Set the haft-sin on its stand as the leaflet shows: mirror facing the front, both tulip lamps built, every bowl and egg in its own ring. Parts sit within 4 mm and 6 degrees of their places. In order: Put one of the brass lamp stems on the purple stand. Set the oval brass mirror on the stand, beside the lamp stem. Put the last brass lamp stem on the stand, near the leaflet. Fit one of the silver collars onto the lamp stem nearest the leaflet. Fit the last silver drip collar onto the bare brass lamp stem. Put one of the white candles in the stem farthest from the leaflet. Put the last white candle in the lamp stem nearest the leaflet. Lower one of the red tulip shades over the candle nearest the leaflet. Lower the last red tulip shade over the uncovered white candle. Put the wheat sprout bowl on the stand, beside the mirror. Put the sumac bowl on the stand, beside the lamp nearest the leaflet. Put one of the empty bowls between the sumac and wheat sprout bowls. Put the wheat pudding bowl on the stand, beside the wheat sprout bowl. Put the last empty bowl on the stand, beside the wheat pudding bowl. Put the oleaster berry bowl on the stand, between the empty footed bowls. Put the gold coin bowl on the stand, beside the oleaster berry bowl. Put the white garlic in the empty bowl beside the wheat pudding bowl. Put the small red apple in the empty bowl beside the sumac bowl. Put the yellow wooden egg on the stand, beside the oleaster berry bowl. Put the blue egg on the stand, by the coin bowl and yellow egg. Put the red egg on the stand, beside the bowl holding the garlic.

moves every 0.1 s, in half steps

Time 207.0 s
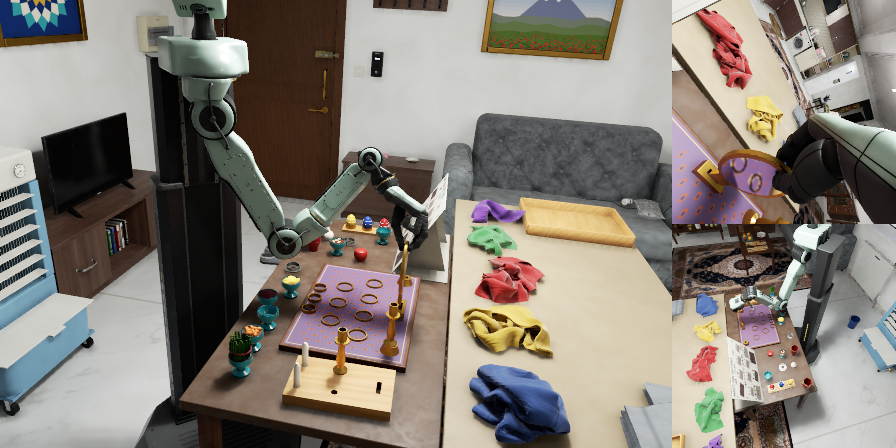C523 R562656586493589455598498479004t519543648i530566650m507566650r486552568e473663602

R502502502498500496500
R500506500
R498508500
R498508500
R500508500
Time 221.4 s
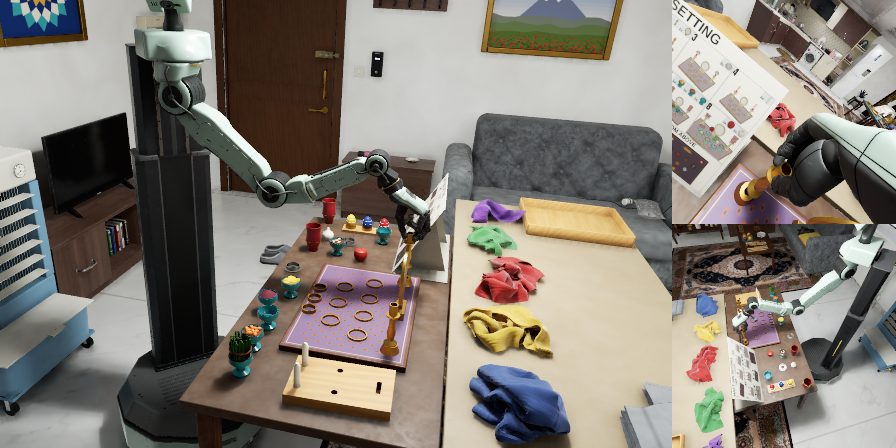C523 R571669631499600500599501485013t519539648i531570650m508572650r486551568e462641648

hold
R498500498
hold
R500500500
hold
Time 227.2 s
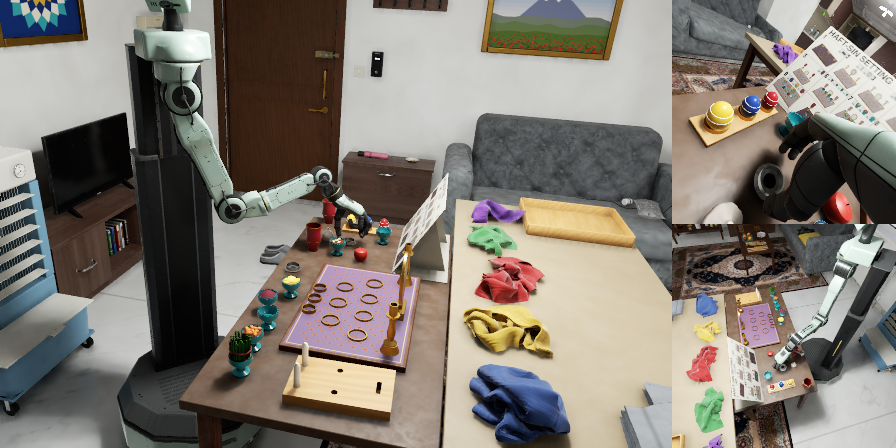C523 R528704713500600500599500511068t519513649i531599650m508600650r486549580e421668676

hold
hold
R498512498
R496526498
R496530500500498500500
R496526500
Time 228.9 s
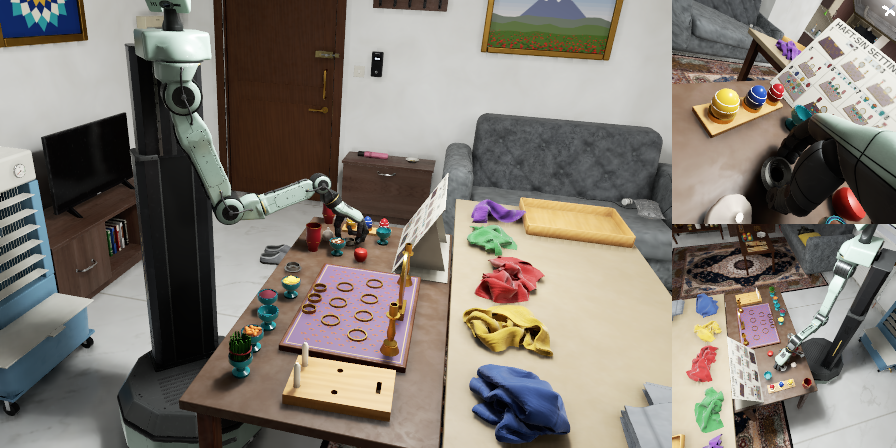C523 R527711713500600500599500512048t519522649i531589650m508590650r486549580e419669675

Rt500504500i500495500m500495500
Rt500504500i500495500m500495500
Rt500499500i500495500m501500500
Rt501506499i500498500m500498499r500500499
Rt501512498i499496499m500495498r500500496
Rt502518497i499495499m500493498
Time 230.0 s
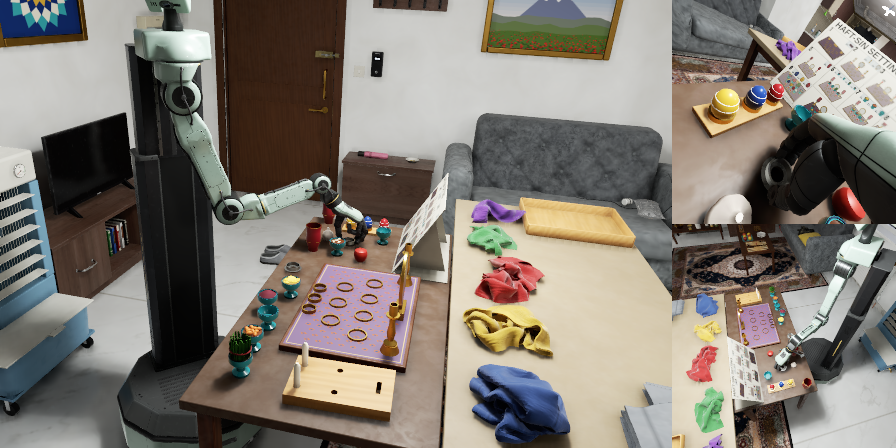C523 R527711713500600500599500512041t519526649i531585650m508587650r486549573e419669675

R500498500
R502484496r500501497
R505464488
R517446469
R527436450r500501498
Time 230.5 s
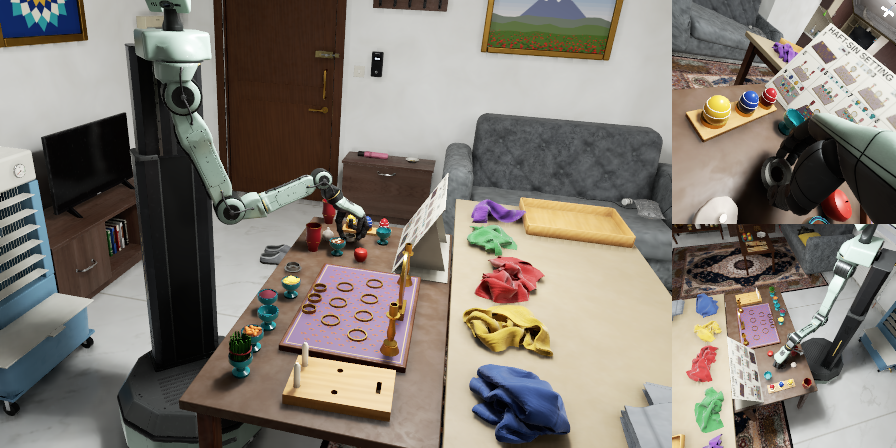C523 R528706711500600500599500512041t519526649i531585650m508587650r486550569e421668674

R534436437
R538438431
R539440427
R539442425498502500500
R539448425
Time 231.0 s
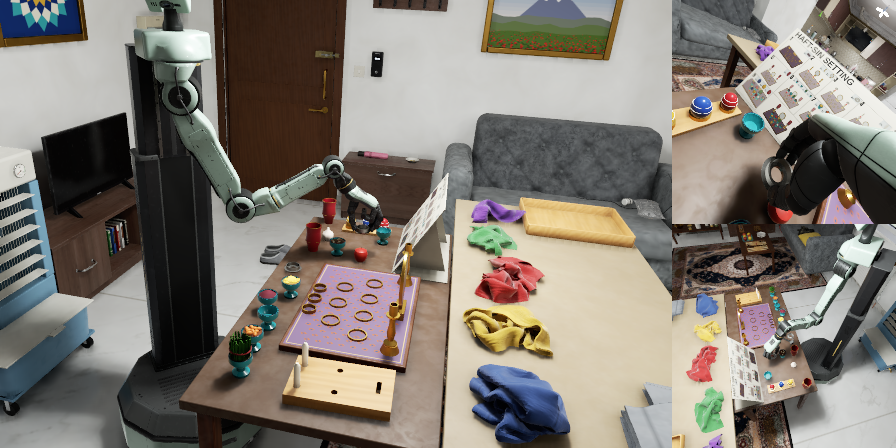C523 R539687691500600500599500511041t519526649i531585650m508587650r486551568e432664670

R541450423
R543452422
R543454422
R543460420
R544462418
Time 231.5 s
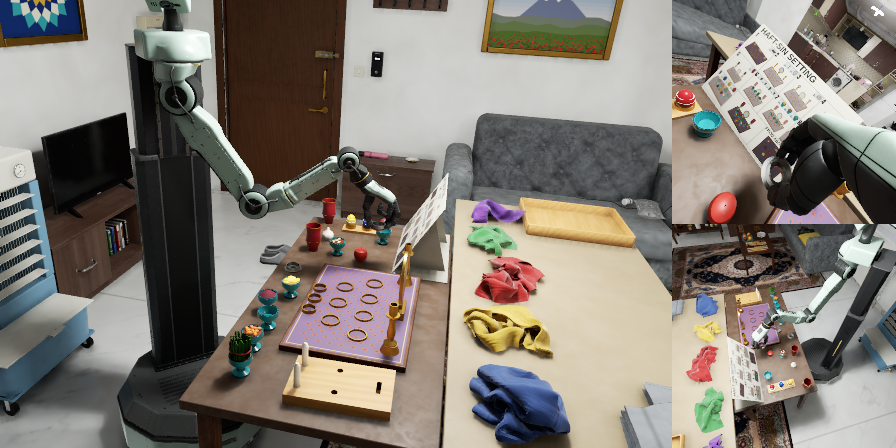C523 R551674669500600499599500511041t519526649i531585650m508587650r486551568e445656662

R544466416
R544470414
R546476412
R546480414
R544486416
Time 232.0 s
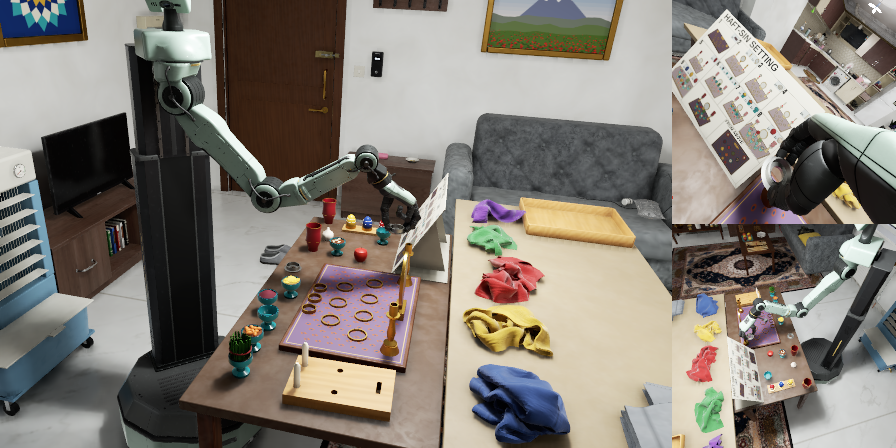C523 R564667645499600500599501511041t519526649i531585650m508587650r486551568e458646651

R541492423
R529504444
R517514469
R507512489
R500504498
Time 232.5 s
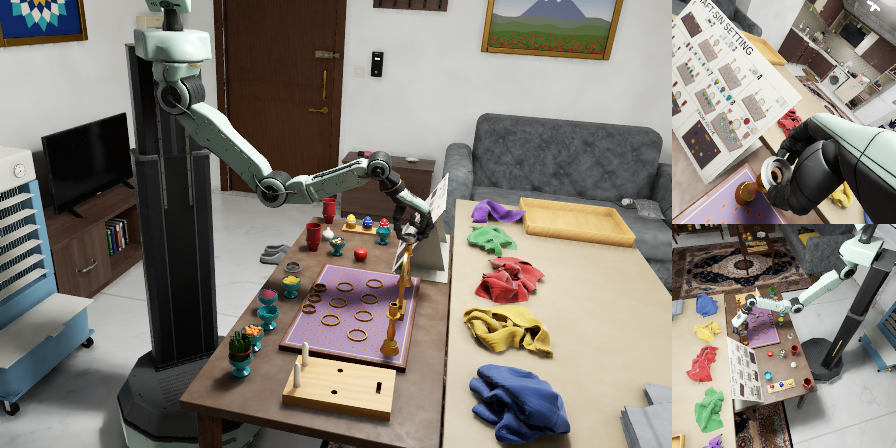C523 R571668632499600500599501511041t519526649i531585650m508587650r486551568e463639644

hold
hold
hold
R500502500500500498500
R500506500498500496500
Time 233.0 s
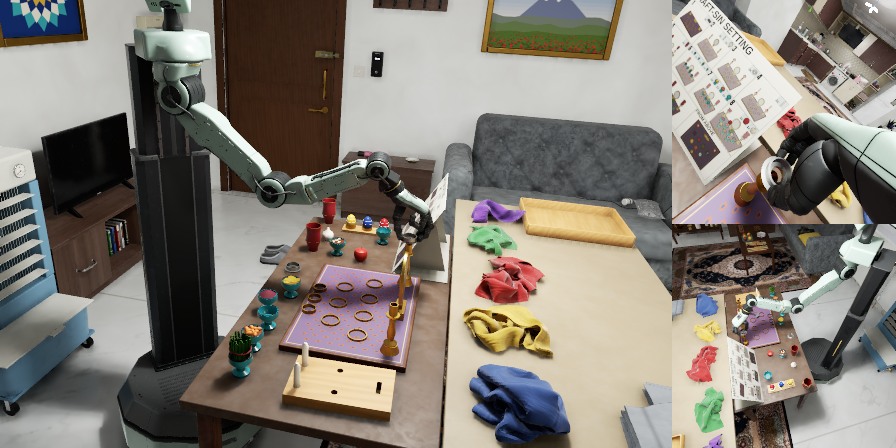C523 R571668631501600499599499511041t519526649i531585650m508587650r486551568e462640644

R498508498
R498510500
R500510500
R500510500
R500510500
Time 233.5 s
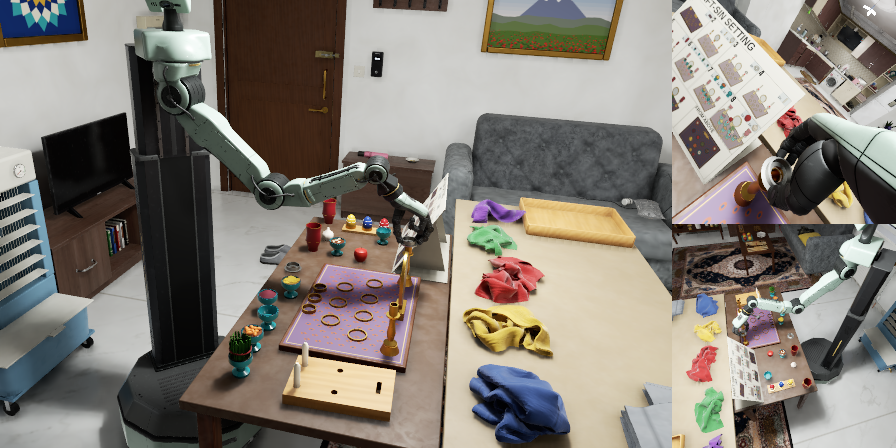C523 R571671631502600499599498511041t519526649i531585650m508587650r486551568e461641644

R500510500
R500510500
R500510500
R500510500
R500510500
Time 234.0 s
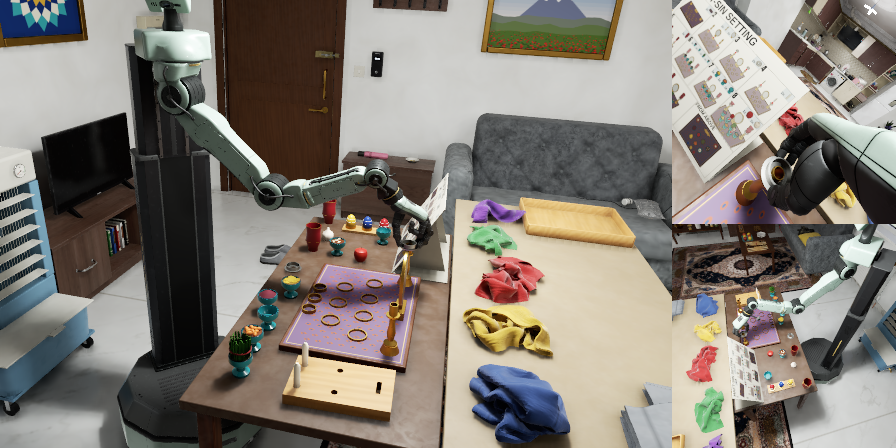C523 R571674631502600499599498511041t519526649i531585650m508587650r486551568e460642644

R498512500
R498512500
R500510500
R500510500
R500508500
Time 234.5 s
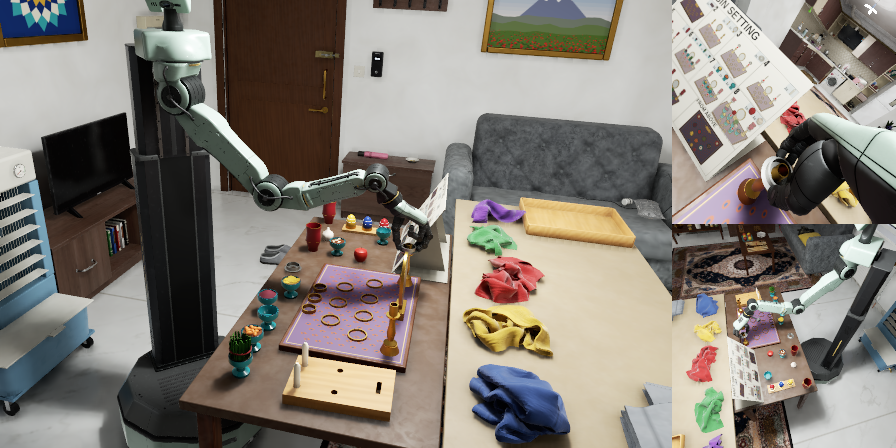C523 R571677631502600499599498511041t519526649i531585650m508587650r486551568e460642645

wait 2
R500500500t501512498i499494499m500492497
R500502500t501505499i500498500m500497499
Rt500499500i500501500m500501500
R498500500
R500496500t500499500i500501500m500501500
R500492500t500499500i500501500m500502500
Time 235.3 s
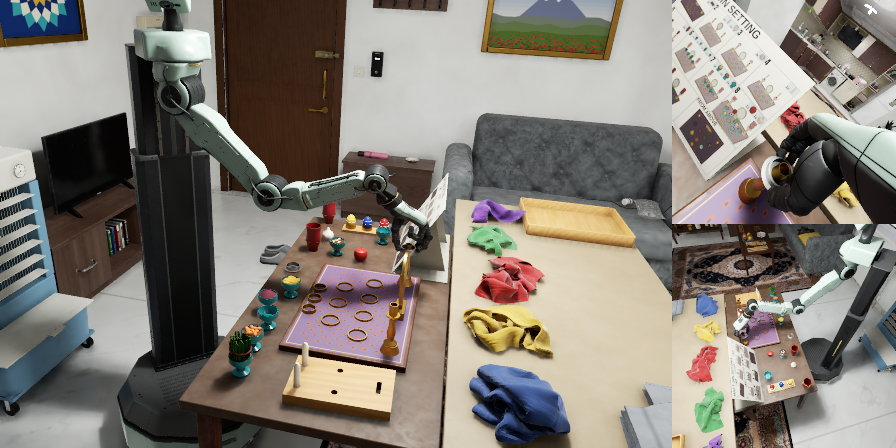C523 R571678631502600499599498511044t519524649i531587650m508588650r486551568e460643645

R500476500t500497500i500502500m500503500
R498462502t500494500i500507500m500506500r500499503
R486458505500498500500t500491500i500509500m500508500r500499506
R467462507500494502500t500491500i500510500m500509499r500499506
R440474515500488502500r500499507
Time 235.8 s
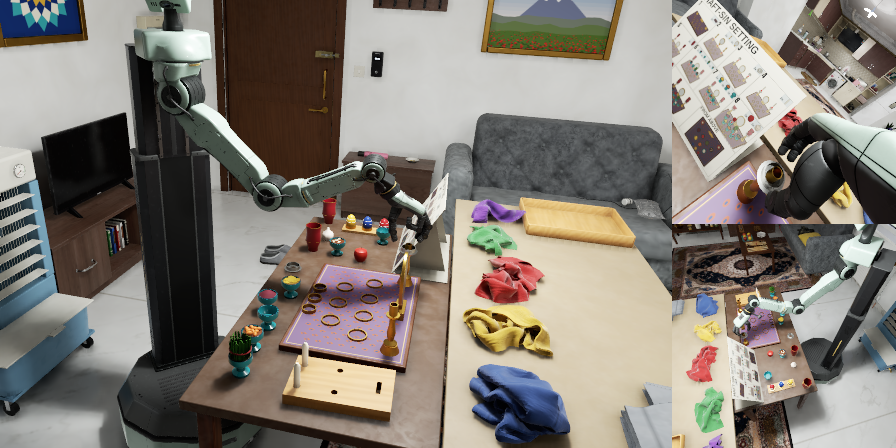C523 R567669632502600498599498513062t519515649i531596650m508597650r486550573e459643645

R418486521502482502500r500499506
R405498524502480502500r500499505
R401504523500480502500r500499503
R401510525500478504500
R403516525502478504500
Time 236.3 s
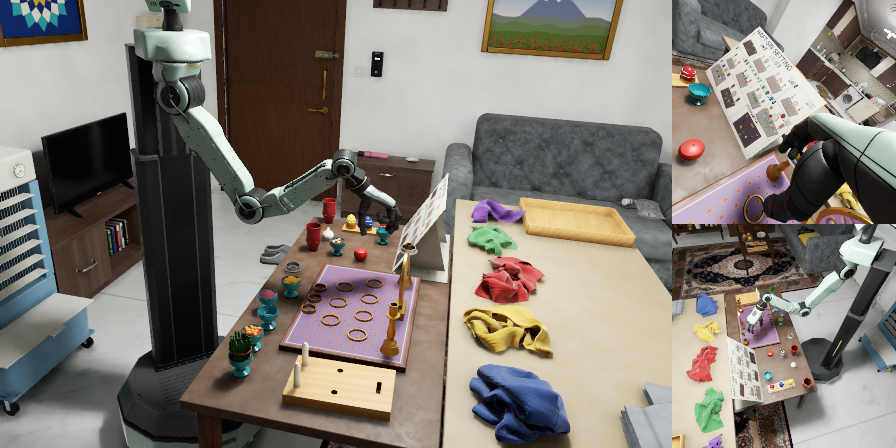C523 R542668639503600498595498531068t519512649i531599650m508600650r486548579e444656647

R403520525502480504500
R403524525502480504500
R403528523502480504500
R405532524502480504500
R407538524502480504500
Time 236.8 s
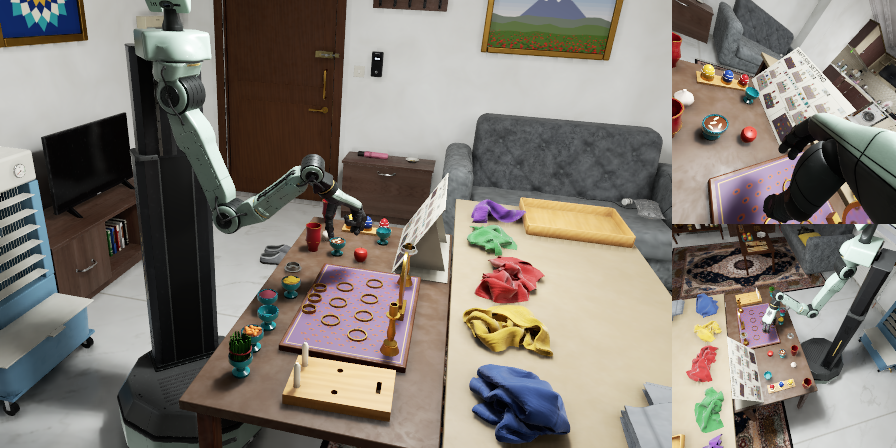C523 R516674646502600499588499548068t519512649i531599650m508600650r486548580e424667650

R409542524502480502500
R411544524502482502500
R412548522500482504500
R414552522500482504500
R420558521502482502500
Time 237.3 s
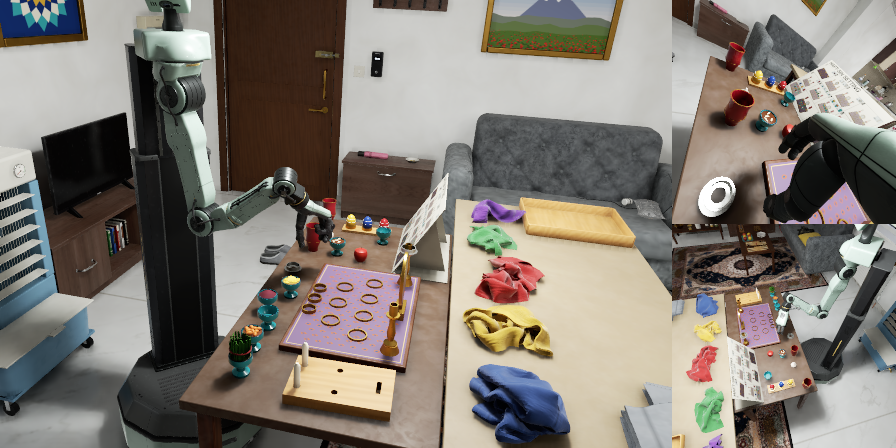C523 R491687652501600499578500563068t519512649i531599650m508600650r486548580e402673657

R430566518502484502500
R442568515500488502500
R463560509
R484544503500498502500
R496524502
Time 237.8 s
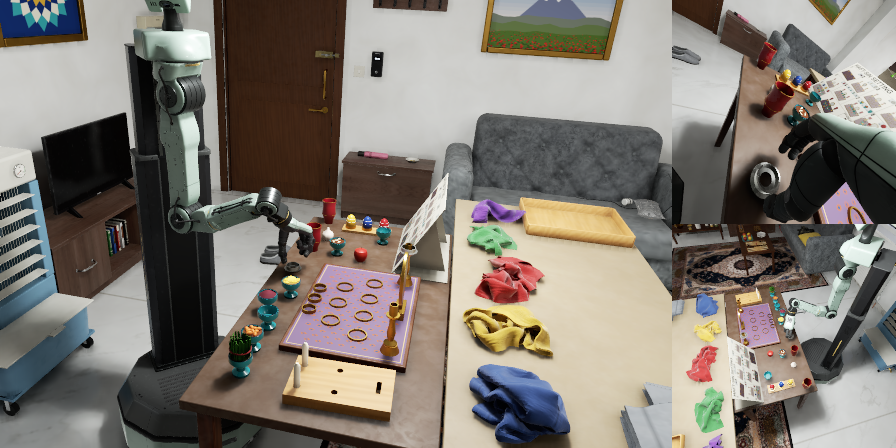C523 R478703655500600500572500570068t519512649i531599650m508600650r486548580e386674664

hold
hold
hold
R496512502
R494526503500498500500
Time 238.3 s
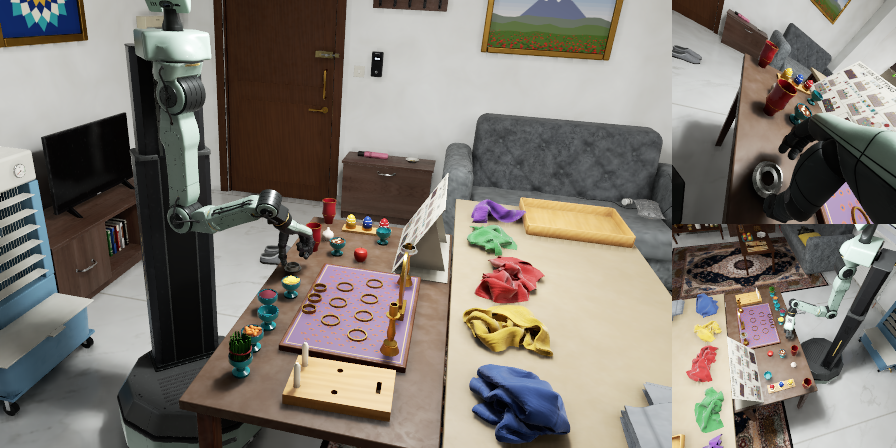C523 R478704655500600500572500570068t519512649i531599650m508600650r486548580e385674664

R496532504
R498528502
R498518500
R500506500
hold
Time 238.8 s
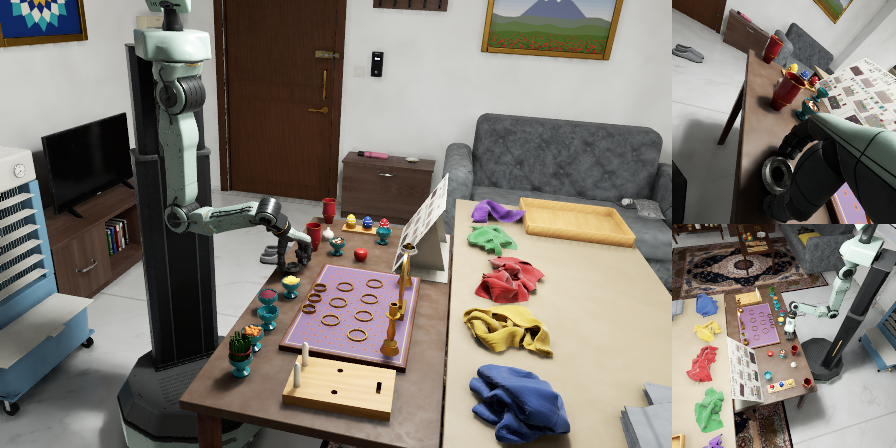C523 R477711656500600500571500570068t519512649i531599650m508600650r486548580e383674665

hold
Rt501502500i500498500m500498500
Rt501505500i500495500m500495500
hold
Rt500505500i500495500m500495500
Rt500504500i500495500m500495500
Rt500504500i500495500m500495500
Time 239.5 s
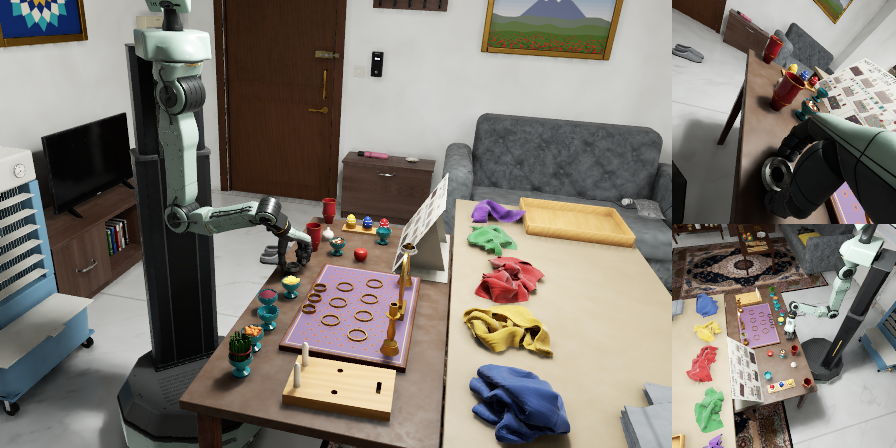C523 R477711656500600500571500570056t520518649i531593650m508594650r486548580e383674665

Rt500504500i500495500m500495500
Rt500504500i500494500m500495500
Rt500504500i500494500m500495500
Rt500504500i500494500m500495500
Rt500499500i500494500m500499500
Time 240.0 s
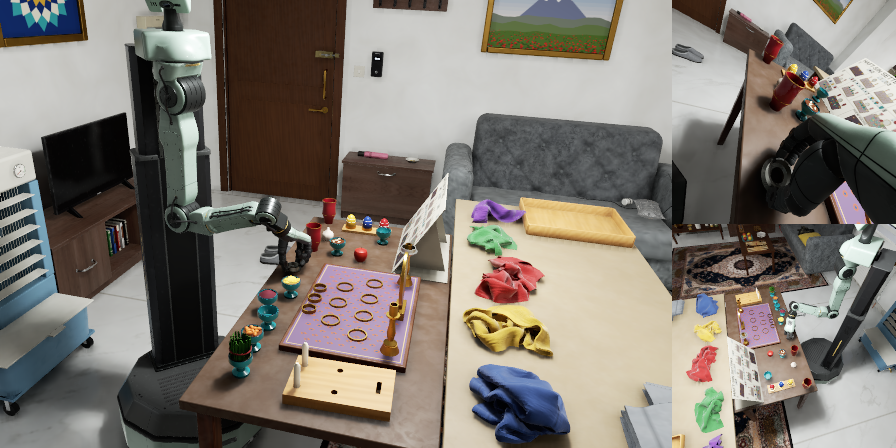C523 R477711656500600500571500570044t520523649i531584650m508586650r486548580e383674665

Rt500503500i499498500m500499500
Rt500509499i499497499m500497499r500500498
Rt501516497i499495498m500494498r500500496
Rt501517497i499493498m500493498
Rt501517497i499491498m500491497r500500496
Rt501515497r500500497
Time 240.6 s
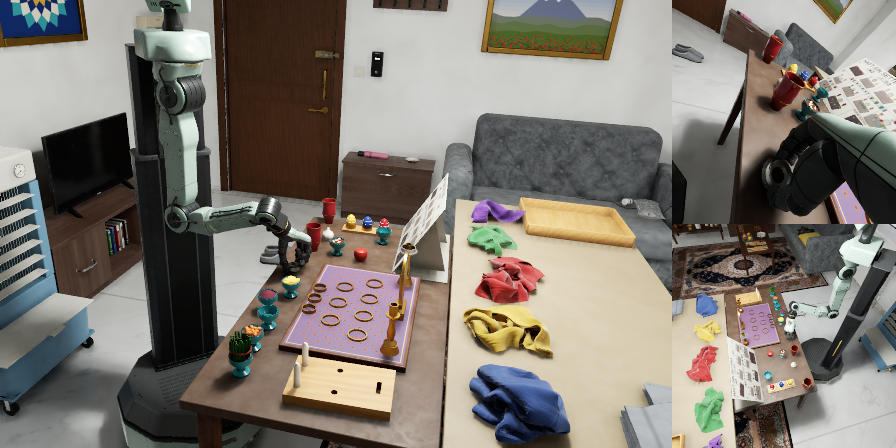C523 R477711656500600500571500570041t519525649i531584650m508587650r486548575e383674665

Rr500500497
Rt502515497r500501497
R500496500
R500480498r500501497
R505460490500504500500
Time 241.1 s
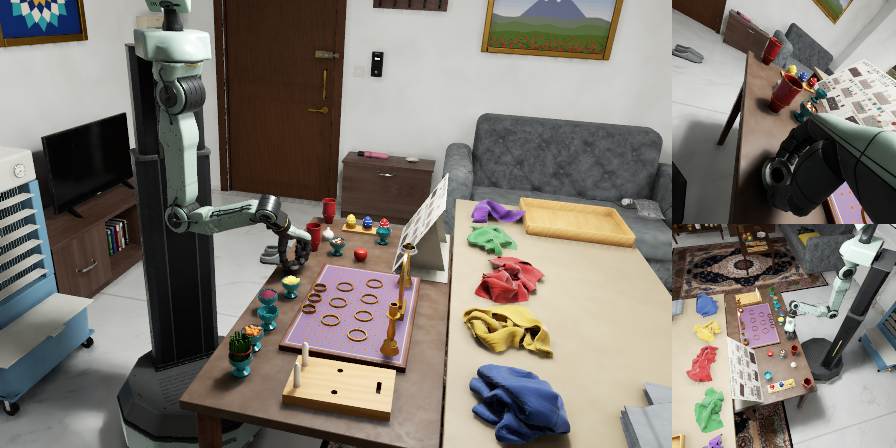C523 R477708656500600500571500570041t519525648i531584650m508586650r486550570e383674665

R519444472500510500500r500501497
R531434451500516500500
R542440432502522500500
R549452420500526500500m499491497r500502499
R552462416500526500500
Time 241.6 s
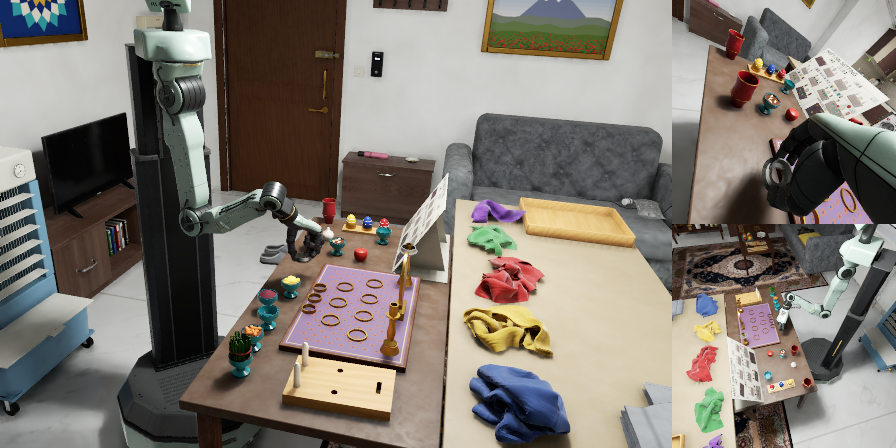C523 R488692639500600500584499555041t519525648i531584650m508586650r486551568e397674658

R552468414500526500500
R554472413498528500500
R554474413498530500500
R554474413498528500500
R554474413498528500500
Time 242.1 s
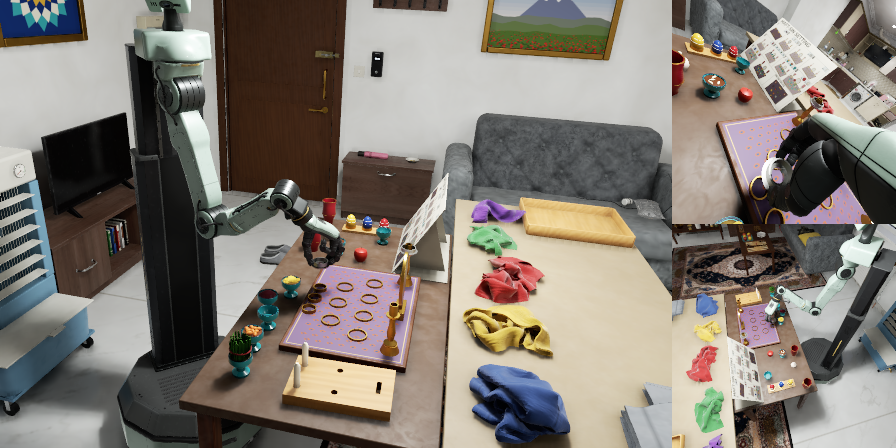C523 R502685614500600501595500531041t519525648i531584650m508586650r486552567e413669645

R554474415498528500500
R554474413498530500500
R554474413498530498500
R554474413498528498500
R554474413496528498500
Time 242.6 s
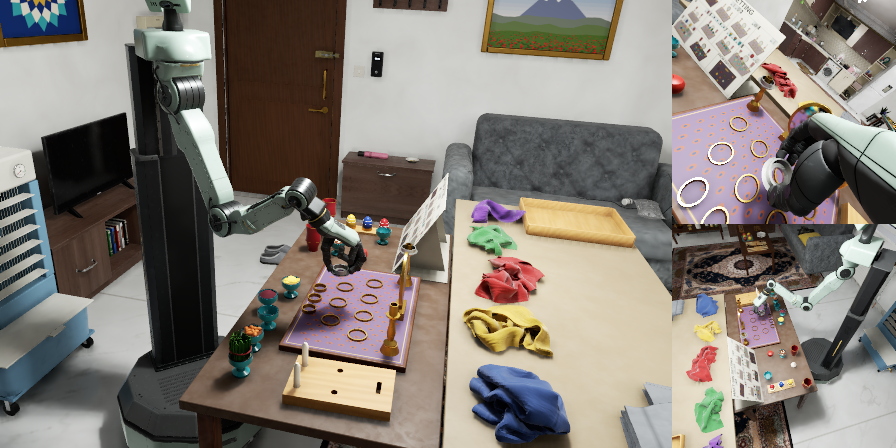C523 R518678590500600501600500504041t519525648i531584650m508586650r486552567e427661632

R554474413496528498500
R554474415498528500500
R554474415498528500500
R554474413498530498500
R554474413496530498500
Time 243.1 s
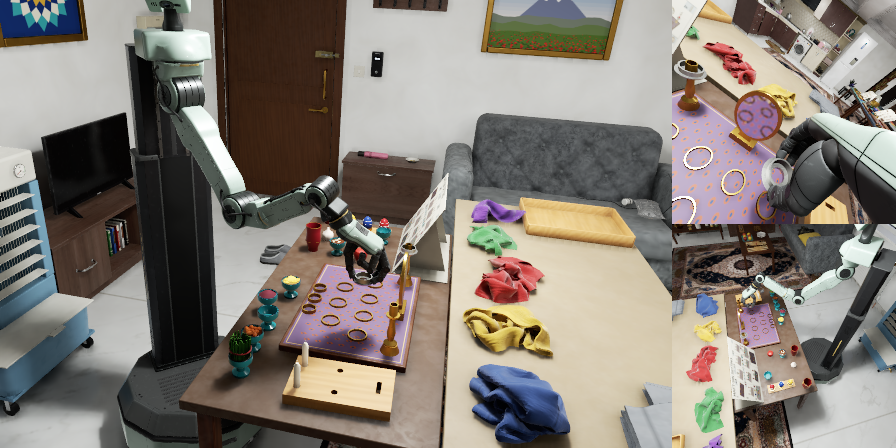C523 R532670565500600502597501476041t519525648i531583650m508586650r486552567e440648619

R554476413496528498500
R554478415498528498500
R549484420496526500500
R547488426496524500500
R537500445496520498500
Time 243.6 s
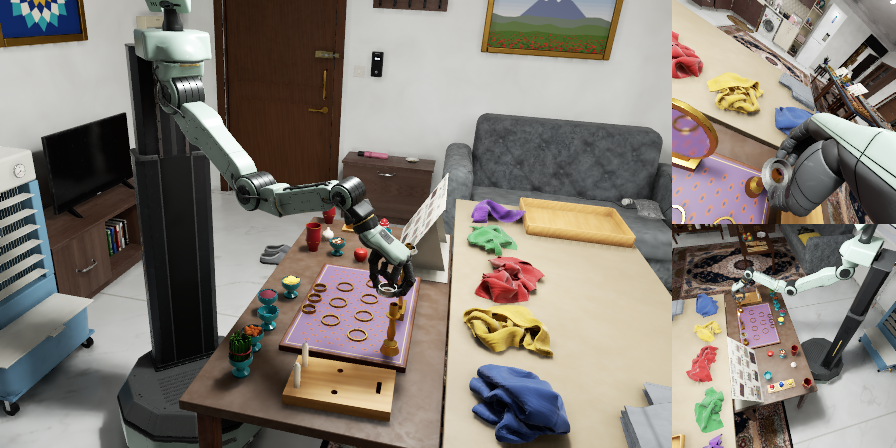C523 R546666543499600501588501453041t519524648i531583650m508586650r486552567e453628608

R525510464496514498500
R514514481
hold
hold
R500500502498500498500
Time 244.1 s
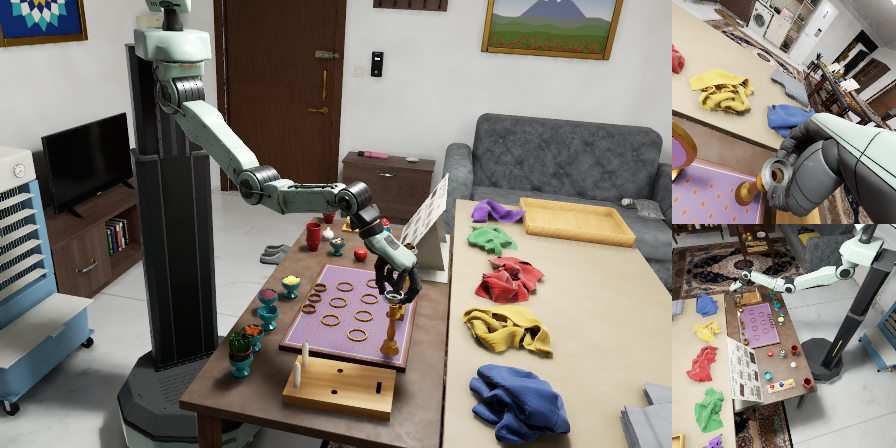C523 R549668539500600500586500449041t519524648i531583650m508586650r486552567e455623606

hold
hold
R502504500
R504506498502500498500
R504506498
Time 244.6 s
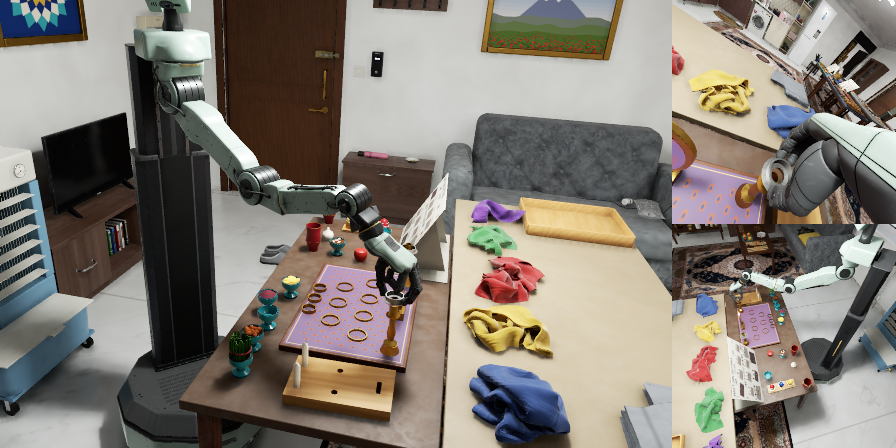C523 R549669539501600501586499449041t519524648i531583650m508586650r486552567e455623606

R502508500
R500510502
R500510500
R500510500
R500510500
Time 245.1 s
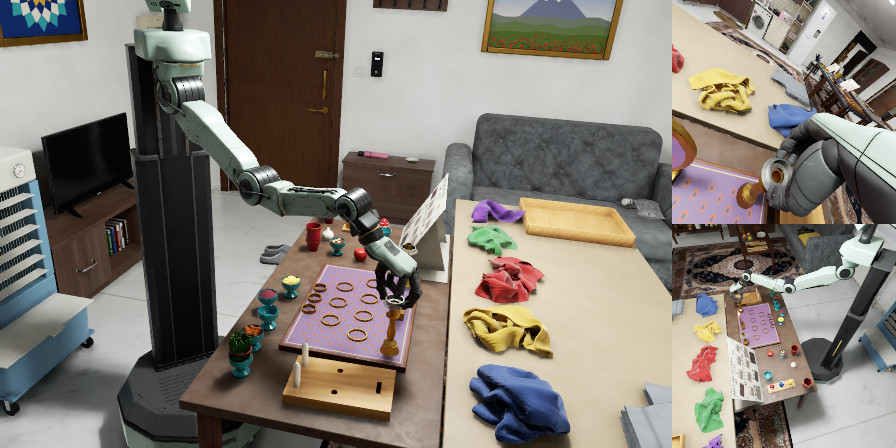C523 R549672539501600501586499449041t519524648i531583650m508586650r486552567e455623606

R500512500
R500512500
R500510500
R498510500
R498510500
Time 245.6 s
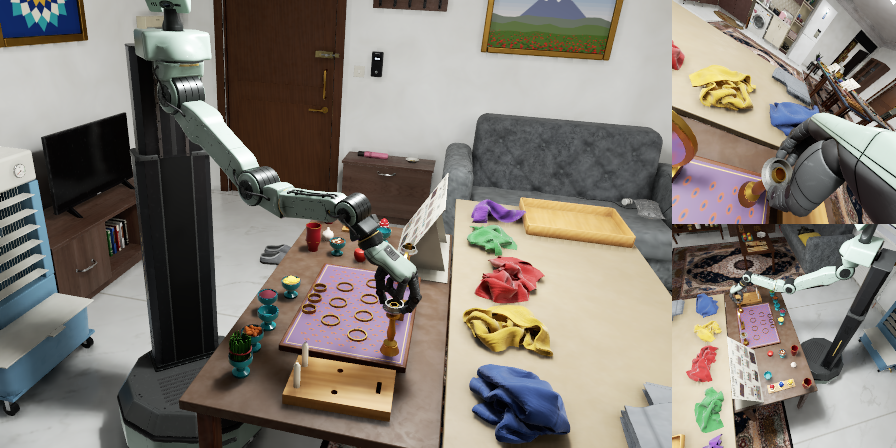C523 R549675539501600501586499449041t519524648i531583650m508586650r486552567e455624606

R500510500
R500510500
R500510502
R500510502
R500506500
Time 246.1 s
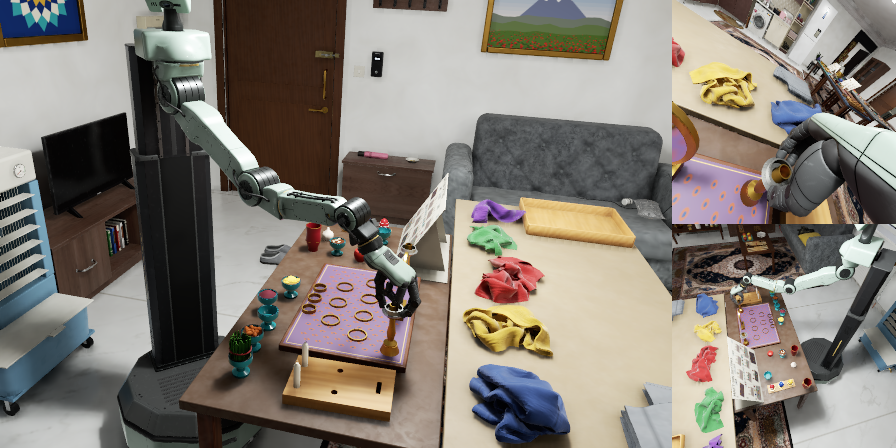C523 R549678539501600501586499449041t519524648i531583650m508586650r486552567e455624606

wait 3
R500502500t501509499i500496500m500495499
Rt500501500i500499500m500499500
Rt500499500i500501500m500501500
R500500500t500499500
R500498500t500499500i500501500m500502500
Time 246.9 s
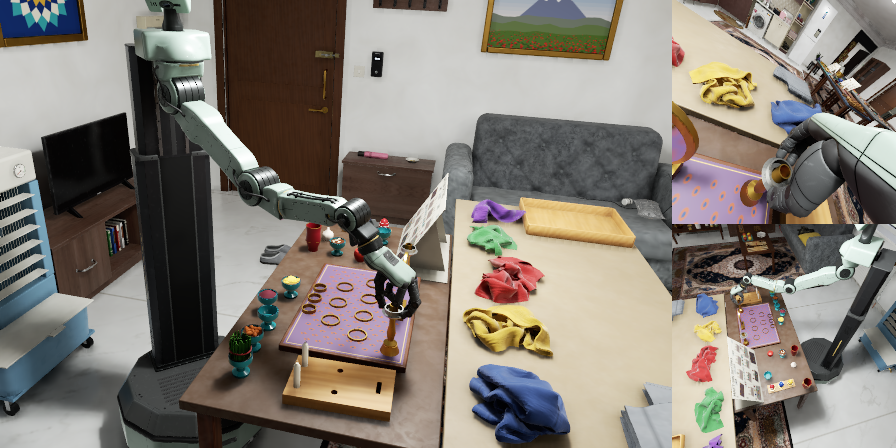C523 R549678539501600501586499449044t519523649i531585650m508587650r486552567e455624606

R500492500t500499500i500501500m500502500
R500476500t500496500i500505500m500505500
R498464500t500491500i500510500m500508500r500498505
R489462493t500493500i500510500m500508500r500497508
R473468484t500496500r500497508
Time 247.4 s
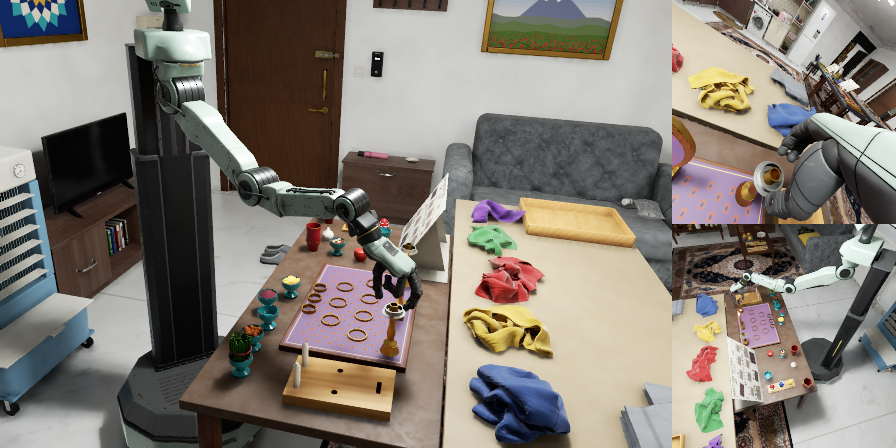C523 R548670538502600500586499449061t519515649i531595650m508596650r487550573e455624605

R451482465r500499506
R430496451r500499505
R419506444t500501500
R417514444500500502500
R417518442
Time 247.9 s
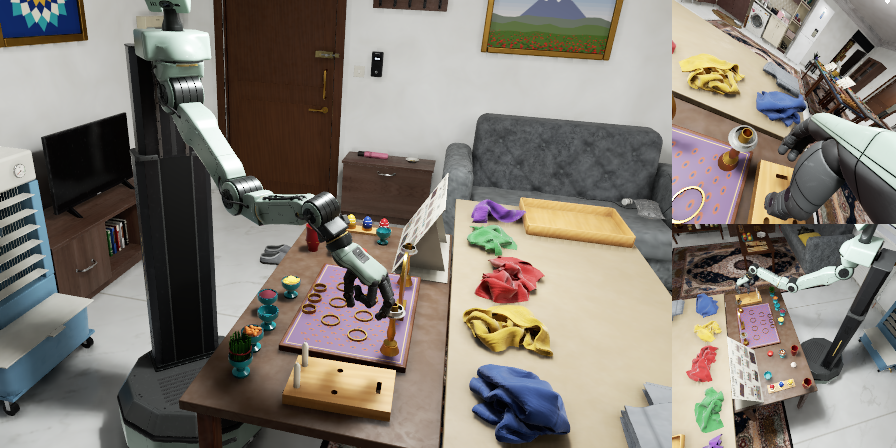C523 R527671524501600500586499449062t519516649i531596650m508597650r487548579e444629600

R417520444
R419520444
R419520444
R419524444
R421526445500500502500
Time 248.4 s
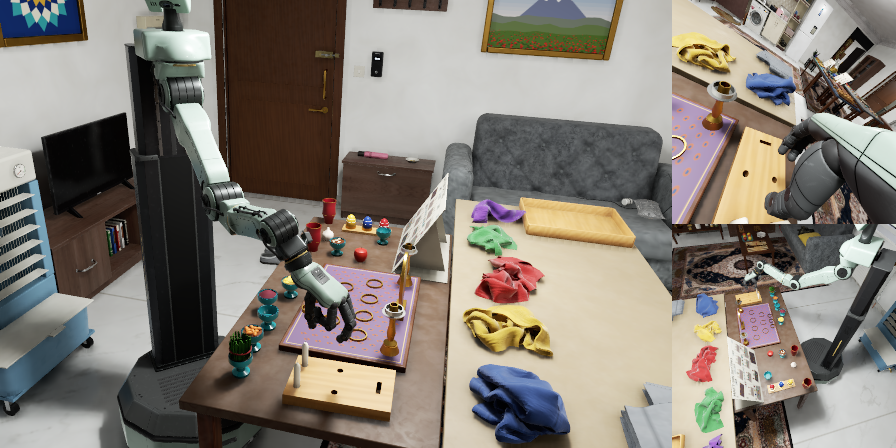C523 R505677509501600500586499449062t519516649i531596650m508597650r487548579e432632593

R422528447
R428530451
R449532465
R472528479
R489516493m501500500
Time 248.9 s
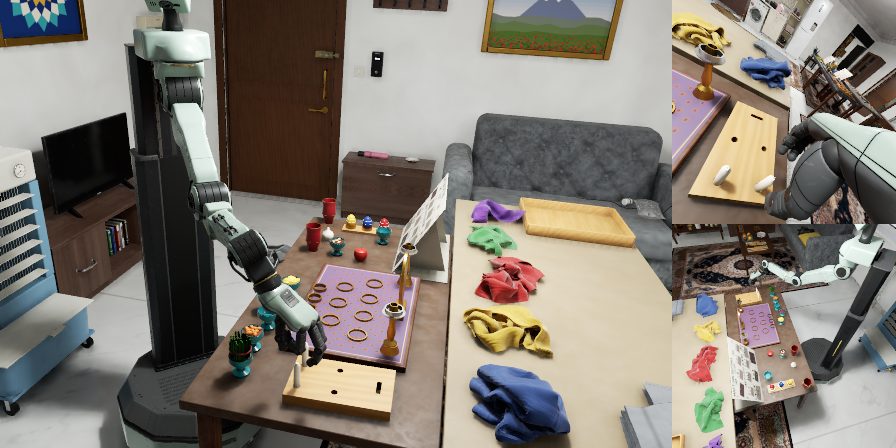C523 R490685499500600501586500449062t519516649i531596650m508597650r487548579e425630587

R498504500
hold
hold
R500512500t500502500i500498500m500498500
R500526500t500505500i500495500m500494500
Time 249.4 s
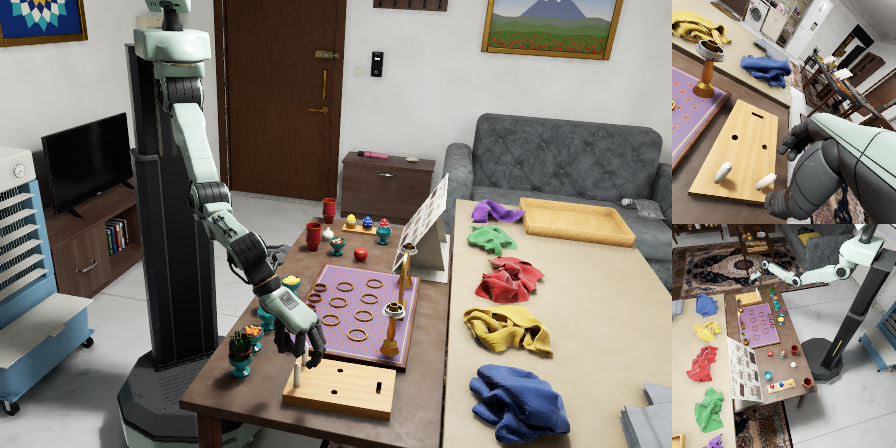C523 R490687499500600500586500449060t519516649i531596650m509596650r487548579e424630587

R500538500498500500500t500509500i500491500m500491500
R500544500t500511500i500489500m500489500
R500542502t500504500i500494500m500494500
R500528500t500503500i500496500m500495500
R500514500t500499500m500499500
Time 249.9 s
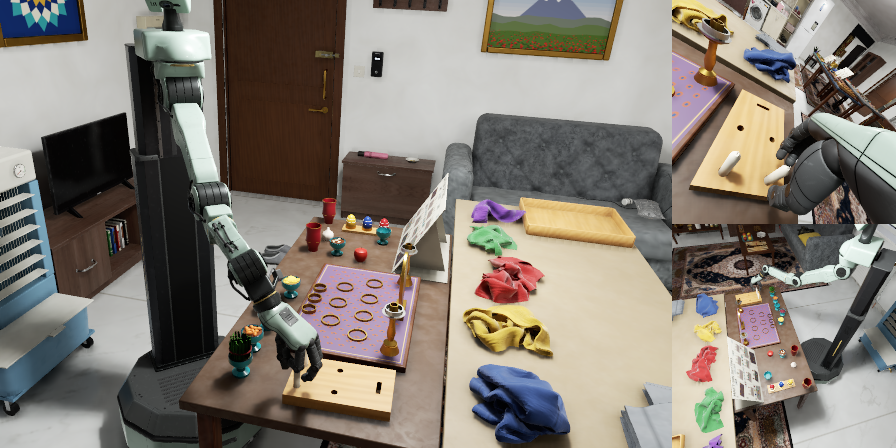C523 R490697499500600500586500449040t519525649i531585650m508585650r487548579e424630587

R500504500t501503499i500497499m500497499
Rt500501500i500499500m500499500
hold
Rt500504500i499498500m500498500r500500499
Rt500502500i500497500m500497500r500500501
Rt500505500i500494500m500495500
Rt500504500m500495500r500500501
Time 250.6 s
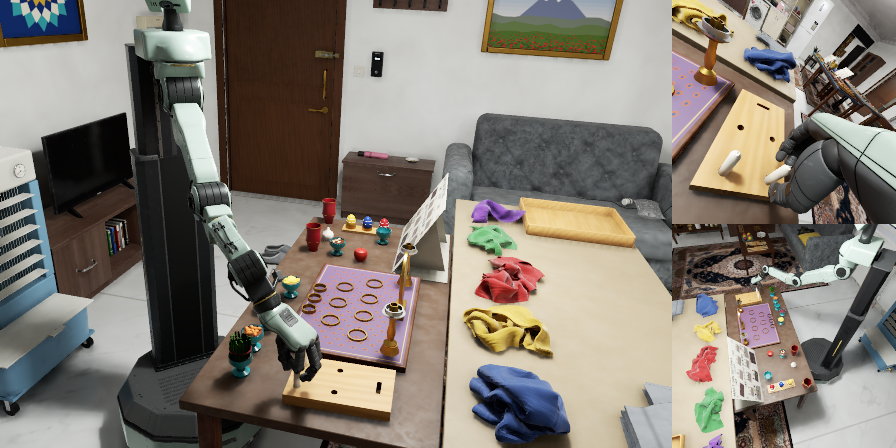C523 R490697499500600499586499449032t520529649i531580650m508580650r487548580e424630587

Rt500504500i500495500m500495500
Rt500504500i500494500m500495500
Rt500504500i500494500m500495500
Rt500504500i500494500m500495500
Rt500504500i500494500m500495500
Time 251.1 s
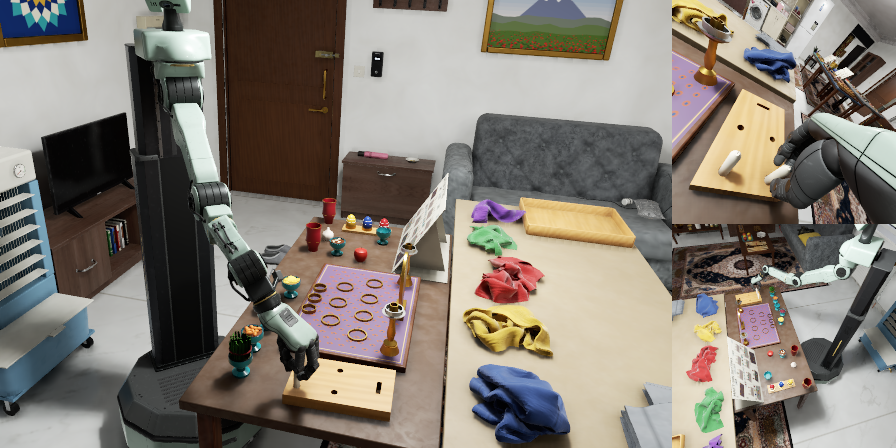C523 R490697499500600499586499449017t520536649i531572650m508573650r487548580e424630587

Rt500504500i500494500m500495500
Rt500504500i500494500m500495500
Rt500504500i500494500m500494500
Rt499500500m500497500
Rt500505499i499497499m499498499r500500499
